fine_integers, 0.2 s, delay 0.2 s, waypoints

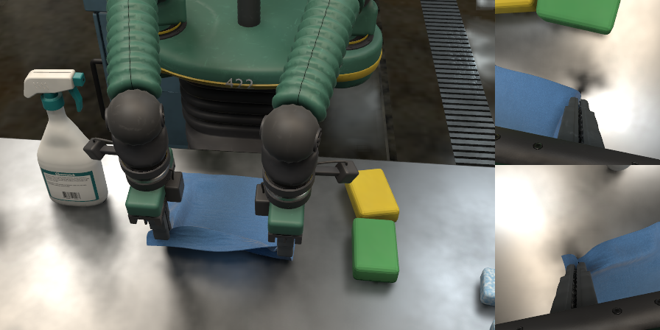R 568 -83 40, -14 0 -99, -99 0 14, 3. L 585 116 43, -14 0 -99, 99 1 -14, 2. Base. Camera 1203 132 786, -73 -9 -68, -11 99 -1
56848,-8321,4032,21481,-21449,-1520,278,58491,11623,4291,-21407,-21563,1516,229,0,0,0

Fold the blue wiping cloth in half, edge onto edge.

56982,-8425,3717,21479,-21450,-1520,544,58652,11651,4021,-21405,-21562,1521,567,-7,-58,-1
